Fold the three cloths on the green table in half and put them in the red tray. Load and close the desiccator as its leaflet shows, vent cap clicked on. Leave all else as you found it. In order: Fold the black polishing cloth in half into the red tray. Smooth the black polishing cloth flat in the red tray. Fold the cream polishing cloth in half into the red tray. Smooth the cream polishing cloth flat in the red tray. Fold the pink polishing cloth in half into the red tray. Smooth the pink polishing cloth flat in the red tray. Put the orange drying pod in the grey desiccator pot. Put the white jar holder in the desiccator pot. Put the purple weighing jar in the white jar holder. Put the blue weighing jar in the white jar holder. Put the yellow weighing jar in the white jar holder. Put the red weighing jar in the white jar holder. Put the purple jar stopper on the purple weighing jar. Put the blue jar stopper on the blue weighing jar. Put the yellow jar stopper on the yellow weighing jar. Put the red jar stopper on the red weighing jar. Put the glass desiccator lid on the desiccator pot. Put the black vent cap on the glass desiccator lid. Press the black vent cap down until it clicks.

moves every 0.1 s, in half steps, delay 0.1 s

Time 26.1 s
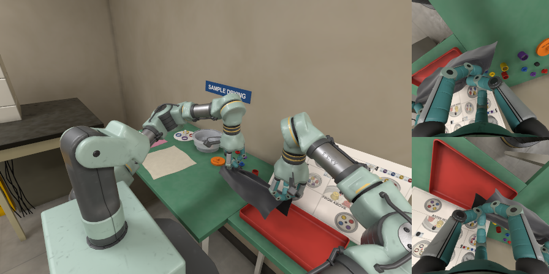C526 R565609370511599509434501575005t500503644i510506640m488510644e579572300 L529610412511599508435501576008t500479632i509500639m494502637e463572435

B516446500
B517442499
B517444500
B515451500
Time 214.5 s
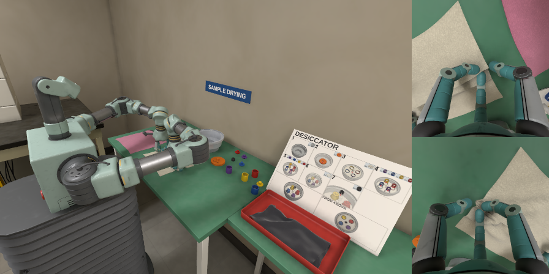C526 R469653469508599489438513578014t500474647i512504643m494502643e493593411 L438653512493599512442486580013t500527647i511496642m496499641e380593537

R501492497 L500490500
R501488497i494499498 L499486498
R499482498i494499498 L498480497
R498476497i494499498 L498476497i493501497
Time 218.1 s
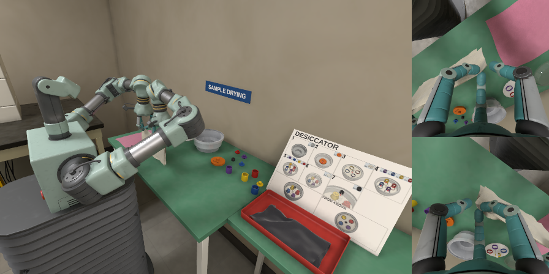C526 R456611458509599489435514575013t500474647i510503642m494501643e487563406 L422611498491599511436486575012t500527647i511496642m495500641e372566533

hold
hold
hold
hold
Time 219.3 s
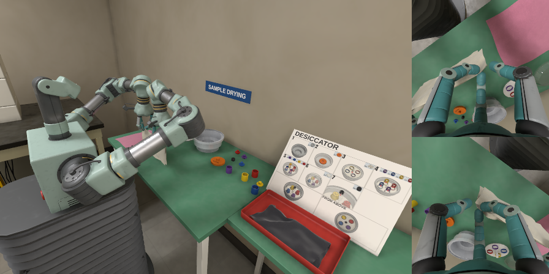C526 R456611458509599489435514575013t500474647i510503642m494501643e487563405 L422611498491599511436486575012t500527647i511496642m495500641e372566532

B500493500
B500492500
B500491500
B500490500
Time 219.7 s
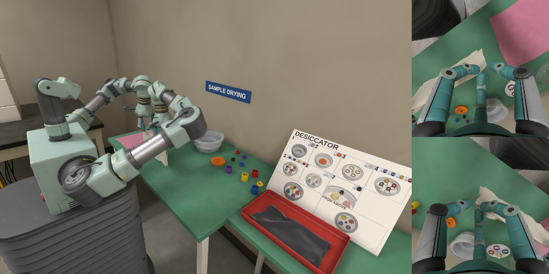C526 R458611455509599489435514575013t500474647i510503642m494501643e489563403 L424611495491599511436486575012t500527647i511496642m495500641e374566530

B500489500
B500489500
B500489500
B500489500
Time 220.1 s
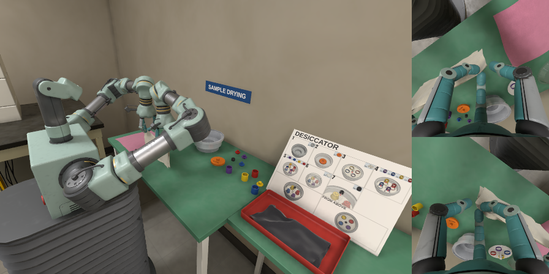C526 R461611452509599489435514575013t500474647i510503642m494501643e492563400 L427611492491599511436486575012t500527647i511496642m495500641e377566527

B500489500
B500490500
B500491500
B500492500
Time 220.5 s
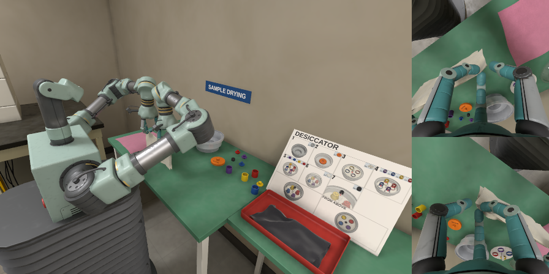C526 R464611448509599489435514575013t500474647i510503642m494501643e495563396 L430611488491599511436486575012t500527647i511496642m495500641e380566523

B500493500
B500495500
B500497500
B500498500
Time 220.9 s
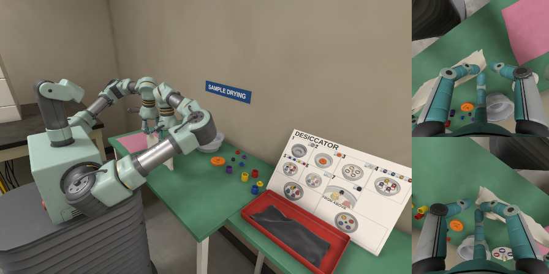C526 R466611446509599489435514575013t500474647i510503642m494501643e496563394 L431611486491599511436486575012t500527647i511496642m495500641e382566521

hold
hold
B500499500
B500498500
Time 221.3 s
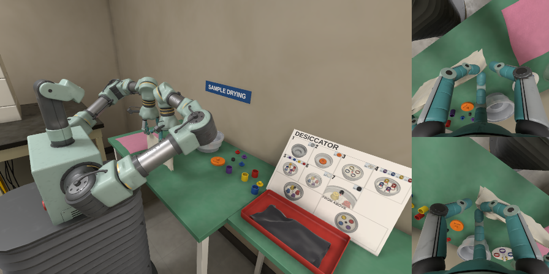C526 R466611446509599489435514575013t500474647i510503642m494501643e497563394 L432611486491599511436486575012t500527647i511496642m495500641e382566521

B500497500
B500496500
B500495500
B500495500
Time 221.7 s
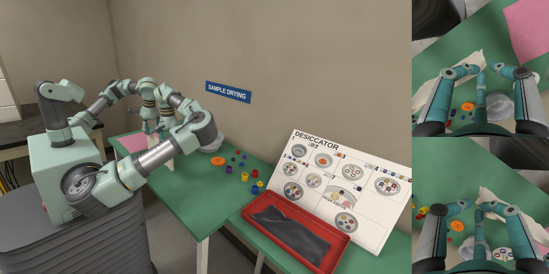C526 R467611445509599489435514575013t500474647i510503642m494501643e498563393 L432611485491599511436486575012t500527647i511496642m495500641e383566520

B500494500
B500493500
B500493500
B500492500
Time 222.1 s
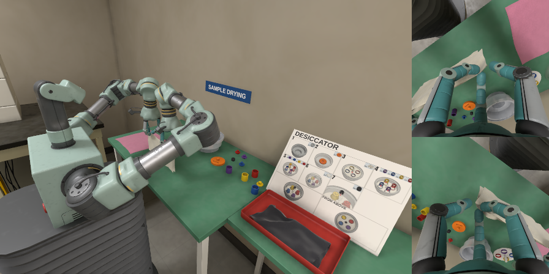C526 R468611443509599489435514575013t500474647i510503642m494501643e499563391 L434611483491599511436486575012t500527647i511496642m495500641e384566518

B500492500
B500491500
B500491500
B500490500
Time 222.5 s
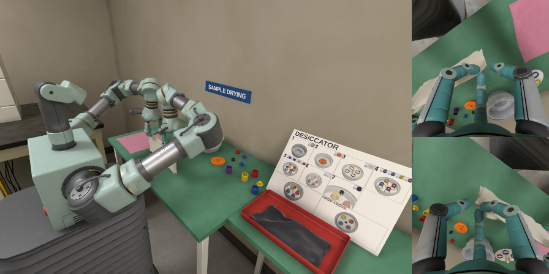C526 R471611441509599489435514575013t500474647i510503642m494501643e501563389 L436611481491599511436486575012t500527647i511496642m495500641e386566516

B500489500
B500489500
B500489500
B500489500
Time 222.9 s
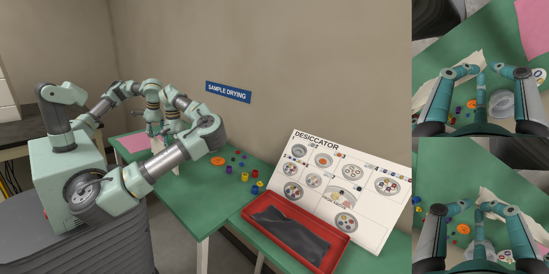C526 R473611437509599489435514575013t500474647i510503642m494501643e504563385 L439611477491599511436486575012t500527647i511496642m495500641e389566512

B499488500
B499488500
B500489500
L498496497 B500489500
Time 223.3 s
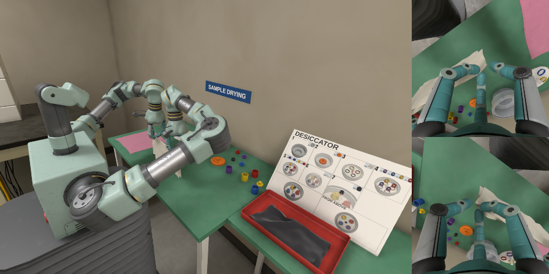C526 R476611434509599489435514575013t500474647i510503642m494501643e507563382 L442611474491599511436486575012t500527647i511496642m495500641e392566509

B500488500
B500488500
B500489500
B500489500
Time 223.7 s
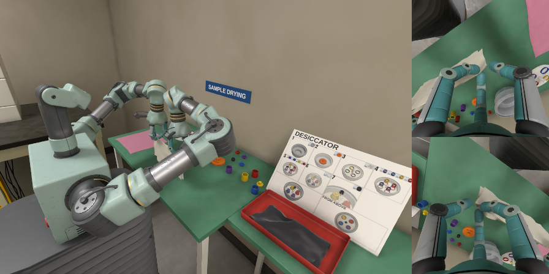C526 R479611430509599489435514575013t500474647i510503642m494501643e510563378 L445611470491599511436486575012t500527647i511496642m495500641e395566505

B500489500
B500489500
B500490500
B500490500
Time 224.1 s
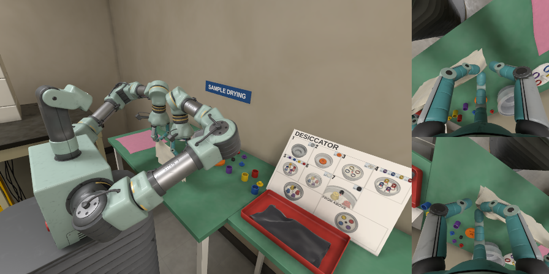C526 R482611427509599489435514575013t500474647i510503642m494501643e513563375 L448611467491599511436486575012t500527647i511496642m495500641e398566502

B500491500
B500491500
B500492500
B500492500
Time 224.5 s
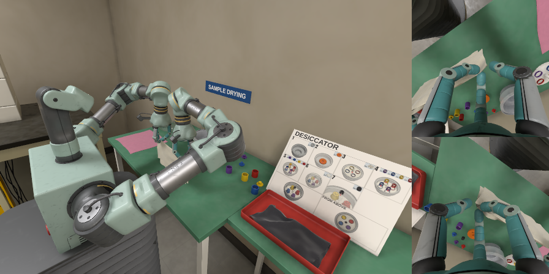C526 R485611424509599489435514575013t500474647i510503642m494501643e515563372 L450611464491599511436486575012t500527647i511496642m495500641e400566499

B500493500
B500493500
B500494500
B500495500
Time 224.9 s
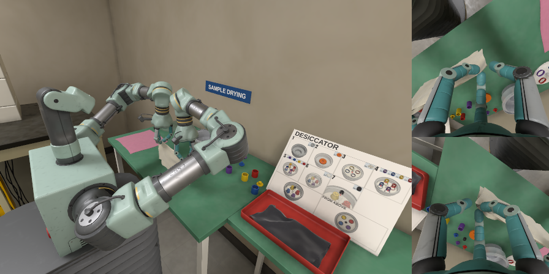C526 R487611422509599489435514575013t500474647i510503642m494501643e517563369 L452611462491599511436486575012t500527647i511496642m495500641e402566496

B500496500
B500496500
hold
B500498500
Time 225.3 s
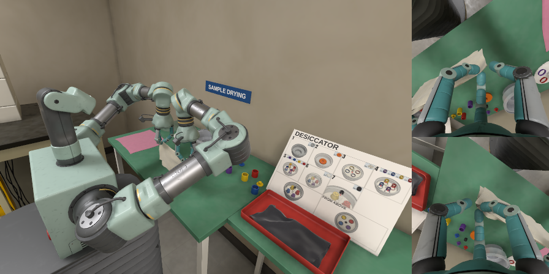C526 R488611420509599489435514575013t500474647i510503642m494501643e518563368 L453611460491599511436486575012t500527647i511496642m495500641e404566495

hold
hold
B500499500
B500497500
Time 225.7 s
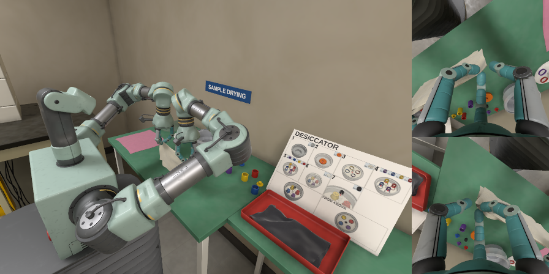C526 R488611420509599489435514575013t500474647i510503642m494501643e519563368 L453611460491599511436486575012t500527647i511496642m495500641e404566495

B500496500
B500495500
B500493500
B500491500
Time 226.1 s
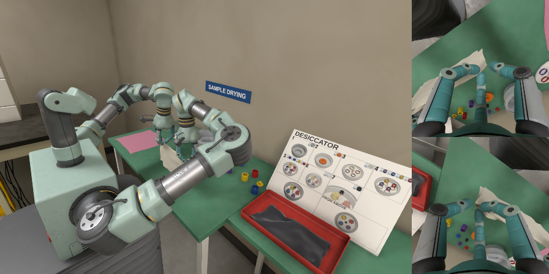C526 R489611419509599489435514575013t500474647i510503642m494501643e520563367 L454611459491599511436486575012t500527647i511496642m495500641e405566494

B500491500
B500490500
B500490500
B500489500
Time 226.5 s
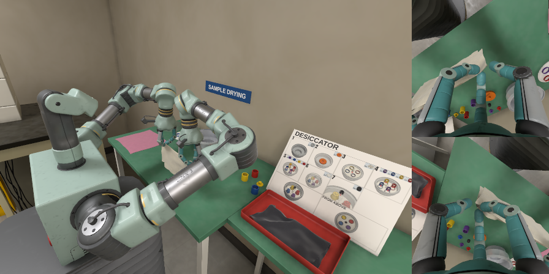C526 R491611416509599489435514575013t500474647i510503642m494501643e522563364 L457611456491599511436486575012t500527647i511496642m495500641e407566491

B500489500
B500489500
B500489500
B500490500
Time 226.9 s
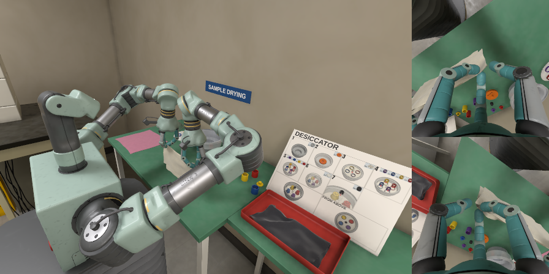C526 R494611412509599489435514575013t500474647i510503642m494501643e525563360 L460611452491599511436486575012t500527647i511496642m495500641e410566487

B500491500
B500492500
B499493500
B499494500
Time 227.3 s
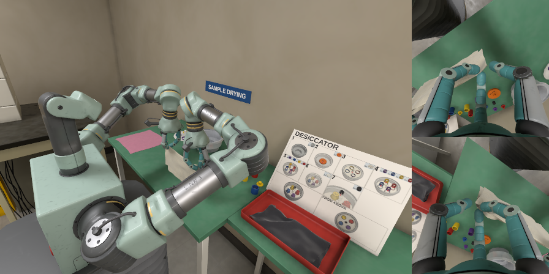C526 R497611409509599489435514575013t500474647i510503642m494501643e527563357 L462611449491599511436486575012t500527647i511496642m495500641e413566484

B500496500
hold
hold
B500499500
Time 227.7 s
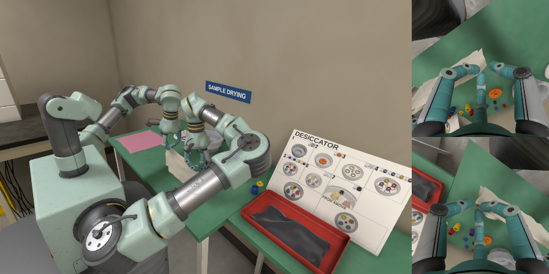C526 R498611408509599489435514575013t500474647i510503642m494501643e528563356 L463611448491599511436485575012t500527647i511496642m495500641e414566483

hold
B500498500
B500497500
B500496500
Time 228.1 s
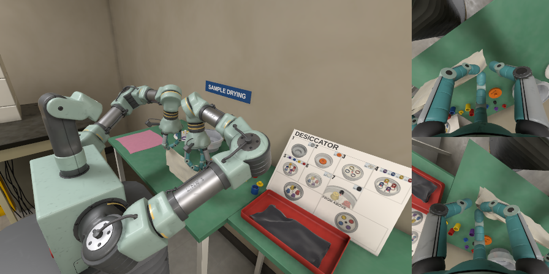C526 R498611408509599489435514575013t500474647i510503642m494501643e529563356 L463611448491599511436486575012t500527647i511496642m495500641e414566483

B500496500
B500495500
B500494500
B500493500
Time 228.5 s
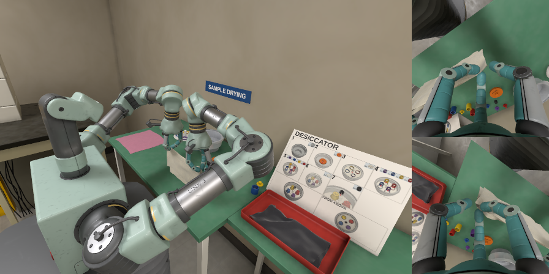C526 R499611407509599489435514575013t500474647i510503642m494501643e530563354 L465611447491599511436486575012t500527647i511496642m495500641e415566481

B500493500
B500492500
B500492500
B500491500
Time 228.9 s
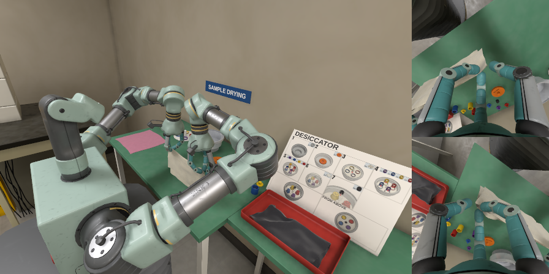C526 R501611404509599489435514575013t500474647i510503642m494501643e532563352 L467611444491599511436486575012t500527647i511496642m495500641e417566479

B500491500
B500490500
B500490500
B500489500
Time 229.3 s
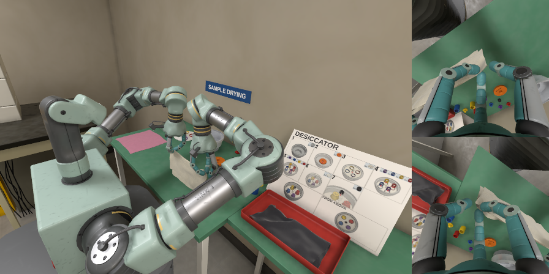C526 R504611401509599489435514575013t500474647i510503642m494501643e534563349 L469611441491599511436486575012t500527647i511496642m495500641e419566476

B500489500
B500489500
B500489500
B500488500
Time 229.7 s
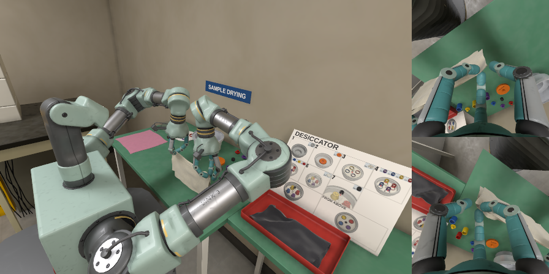C526 R506611398509599489435514575013t500474647i510503642m494501643e537563346 L472611438491599511436486575012t500527647i511496642m495500641e422566473

B500488500
B500488500
B499488500
B499488500
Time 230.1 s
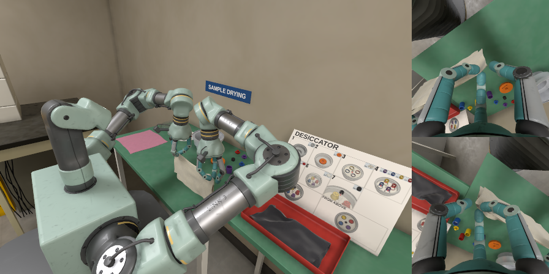C526 R510611394509599489435514575013t500474647i510503642m494501643e540563342 L475611434491599511436486575012t500527647i511496642m495500641e425566469

B500489500
B500489500
B500489500
B500489500
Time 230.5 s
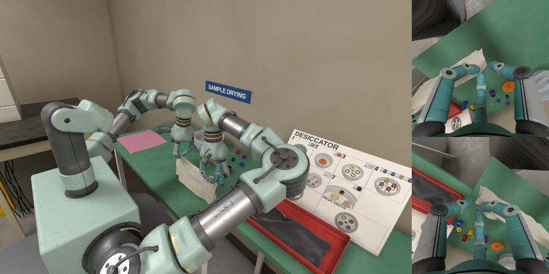C526 R512611390509599489435514575013t500474647i510503642m494501643e543563339 L478611430491599511436486575012t500527647i511496642m495500641e428566465

B500490500
B500490500
B500491500
B500491500
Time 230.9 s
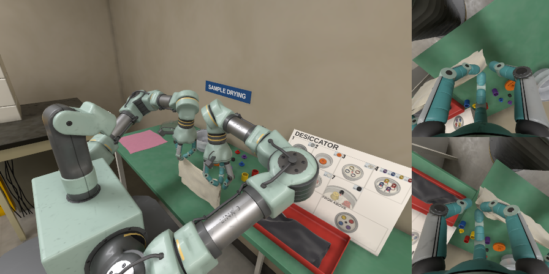C526 R515611387509599489435514575013t500474647i510503642m494501643e546563335 L481611427491599511436486575012t500527647i511496642m495500641e431566462

B500492500
B500492500
B500493500
B500493500
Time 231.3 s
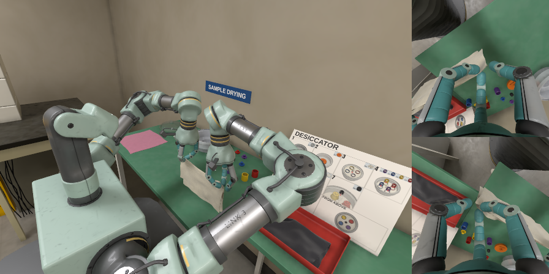C526 R517611385509599489435514575013t500474647i510503642m494501643e548563333 L483611425491599511436486575012t500527647i511496642m495500641e433566460

B500494500
B500495500
B500496500
B500496500
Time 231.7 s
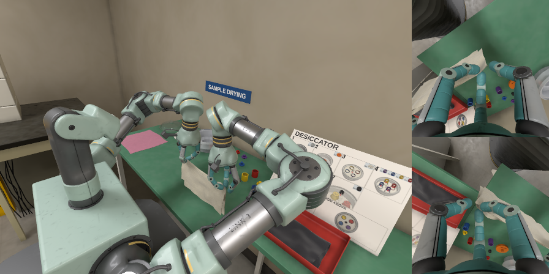C526 R519611383509599489435514575013t500474647i510503642m494501643e550563331 L484611423491599511436486575012t500527647i511496642m495500641e435566458

B500497500
B500498500
hold
hold
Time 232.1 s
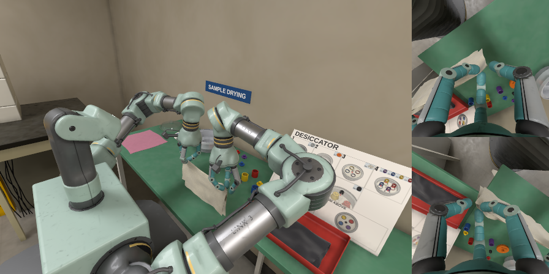C526 R520611382509599489435514575013t500474647i510503642m494501643e550563330 L485611422491599511436486575012t500527647i511496642m495500641e435566457

B500499500
B500497500
B500496500
B500494500
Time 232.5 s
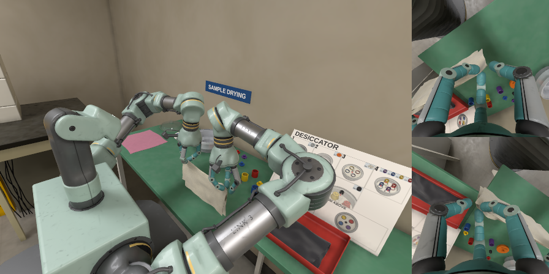C526 R520611382509599489435514575013t500474647i510503642m494501643e551563329 L485611422491599511436486575012t500527647i511496642m495500641e436566456

B500493500
B500492500
B500491500
B500490500
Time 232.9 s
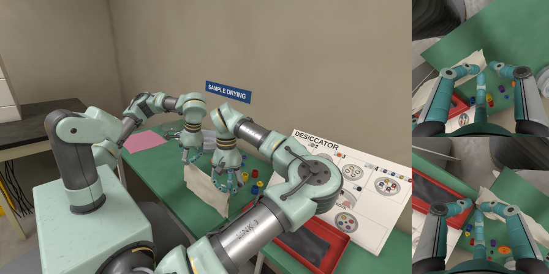C526 R522611379509599489435514575013t500474647i510503642m494501643e552563327 L487611419491599511436486575012t500527647i511496642m495500641e437566454

B500489500
B500489500
B500489500
B500490500
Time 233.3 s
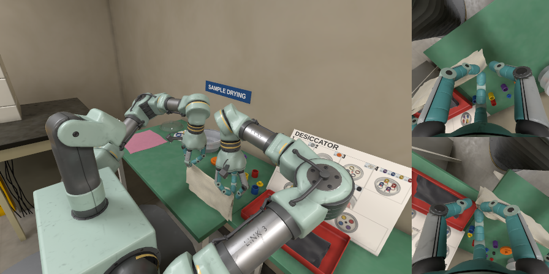C526 R525611376509599489435514575013t500474647i510503642m494501643e555563324 L490611416491599511436486575012t500527647i511496642m495500641e440566451

B500490500
B500490500
B500491500
B500492500
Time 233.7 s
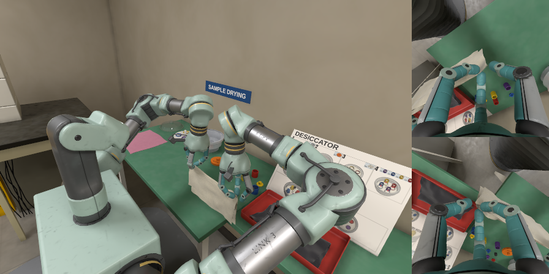C526 R527611373509599489435514575013t500474647i510503642m494501643e558563321 L493611413491599511436486575012t500527647i511496642m495500641e443566448

B500493500
B500494500
B500496500
hold
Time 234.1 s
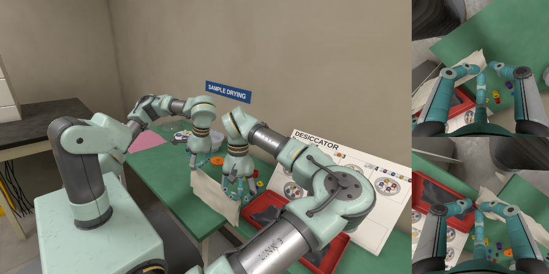C526 R529611371509599489435514575013t500474647i510503642m494501643e560563319 L495611411491599511436486575012t500527647i511496642m495500641e445566446

B500497500
B500488500
B500474500
B500466500
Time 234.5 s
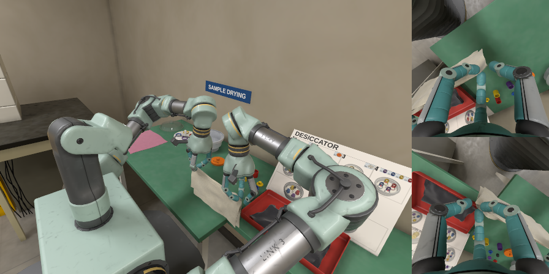C526 R530611370510599488435515575013t500474647i510503642m494501643e561563317 L495611410491599510436486575012t500527647i511496642m495500641e446566444

R510498485 B500470500
B500484500
hold
B500500500
